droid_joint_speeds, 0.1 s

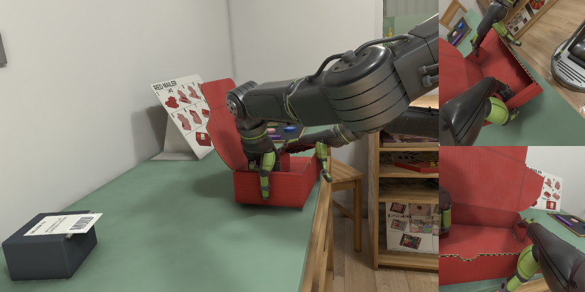R joints -4 12 -23 111 -22 -55 69, 470 -139 801, 41 27 -87, 84 -48 24, 96, tips 15 -37 105, 21 129 107, 4 131 108, -13 131 105, -31 124 85. L joints 62 16 -73 63 -102 72 127, 515 49 814, 1 28 -96, 8 96 28, 6, tips 15 -35 124, 22 -56 123, 6 -55 122, -10 -45 61, -22 -41 53. Torso joints 451. Base. Camera 327 802 1132, 35 -90 -25, -94 -34 -10

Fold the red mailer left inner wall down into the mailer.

[0.00, 0.00, 0.00, 0.00, 0.00, 0.00, 0.00, 0.00, 0.000, 0.000, 0.000, 0.000, 0.000, 0.000, 0.000, 0.000, 0.000, 0.000, 0.000, 0.000, 0.000, 0.000, 0.000, -0.02, -0.01, 0.00, -0.01, -0.01, -0.02, -0.01, 0.90, 0.000, 0.039, 0.006, -0.003, -0.020, 0.000, 0.000, -0.022, 0.005, -0.001, -0.008, 0.012, -0.003, 0.000, 0.012, 0.000, 0.000, 0.000, 0.00]
